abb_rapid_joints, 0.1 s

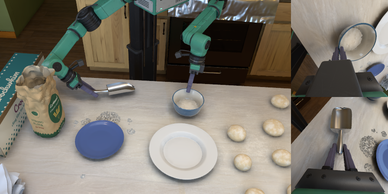R joints 136 133 -130 45 -80 97 -146, 160 -522 41, 34 56 -75, 91 -40 11, 21. L joints 76 -12 -102 65 80 -62 120, 448 -198 74, 6 -25 -97, 63 -74 23, 4. Torso joints 920. Camera 1073 -993 966, -55 47 -69, 65 76 0
T_ROB_R: MoveAbsJ [136.4,132.7,-130.3,45.5,-80.5,96.8,-145.5], vmax, fine, tool0;
T_ROB_R: g_MoveTo 21.4;
T_ROB_L: MoveAbsJ [76.1,-12.4,-101.6,64.8,80.1,-61.9,119.5], vmax, fine, tool0;
T_ROB_L: g_MoveTo 3.6;
Set_torso [919.6];

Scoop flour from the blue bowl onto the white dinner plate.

T_ROB_R: MoveAbsJ [132.4,133.0,-126.6,50.0,-79.0,98.5,-142.5], vmax, fine, tool0;
T_ROB_R: g_MoveTo 0.3;
T_ROB_L: MoveAbsJ [76.0,-12.2,-101.5,64.9,80.0,-61.6,119.5], vmax, fine, tool0;
T_ROB_L: g_MoveTo 0.2;
